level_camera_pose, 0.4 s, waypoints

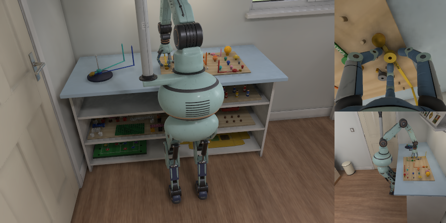R -41 731 1741, 0 100 0, -57 0 82, 41, tips 0 -29 147, 24 14 146, -24 14 146. Base. Camera 1536, -3 54 84, 100 5 0
R490683685500600500443500582041t500500500i500500500m500500500 B500500500

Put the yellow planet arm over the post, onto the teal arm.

R490683685500600500443500582028t500509500i495497500m506496500
